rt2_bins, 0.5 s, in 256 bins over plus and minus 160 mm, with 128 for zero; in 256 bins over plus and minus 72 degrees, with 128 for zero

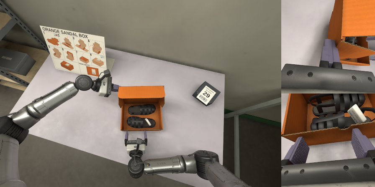R 247 26 69, 88 2 -47, 3 -100 0, 94. L 469 113 218, 3 -86 -51, -100 -3 0, 0. Base. Head 0 69. Camera 216 0 803, 36 0 -93, 0 -100 0

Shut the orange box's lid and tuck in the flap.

0 128 128 128 128 128 128 1 76 118 118 148 129 128 253 128 128 128 128 128
